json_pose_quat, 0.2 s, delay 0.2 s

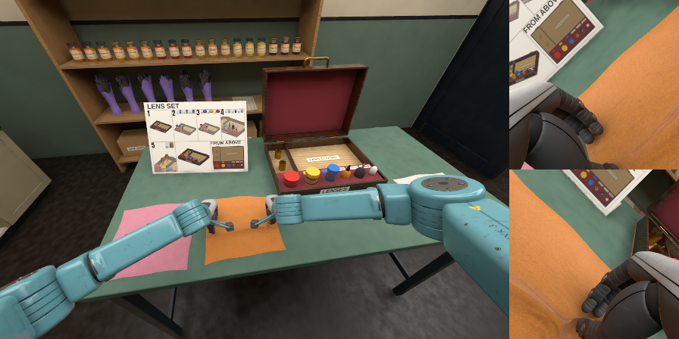R 512 -98 14, 0 0 -100, 100 1 0, 10, tips 16 37 122, 21 59 124, 4 65 125. L 510 101 15, 1 0 -100, -100 0 -1, 36, tips 15 -21 124, 21 -73 125, 4 -72 125. Base. Head -5 42. Camera 130 -7 595, 74 -6 -67, -9 -100 0
{"right": {"position": [0.512, -0.098, 0.014], "rotation": [0.000, -0.703, -0.711, -0.001], "gripper": 0.010, "thumb": [0.016, 0.037, 0.122], "index": [0.021, 0.059, 0.124], "middle": [0.004, 0.065, 0.125]}, "left": {"position": [0.510, 0.101, 0.015], "rotation": [0.002, -0.708, 0.706, -0.005], "gripper": 0.036, "thumb": [0.015, -0.021, 0.124], "index": [0.021, -0.073, 0.125], "middle": [0.004, -0.072, 0.125]}, "base": [0.000, 0.000, 0.000], "head": [-0.086, 0.734]}

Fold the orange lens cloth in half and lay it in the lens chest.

{"right": {"position": [0.510, -0.098, 0.010], "rotation": [0.002, -0.704, -0.711, 0.000], "gripper": 0.000, "thumb": [0.018, 0.060, 0.114], "index": [0.020, 0.045, 0.118], "middle": [0.004, 0.054, 0.121]}, "left": {"position": [0.509, 0.101, 0.012], "rotation": [0.001, -0.708, 0.707, -0.004], "gripper": 0.015, "thumb": [0.015, -0.028, 0.125], "index": [0.021, -0.065, 0.126], "middle": [0.004, -0.065, 0.126]}, "head": [-0.084, 0.733]}
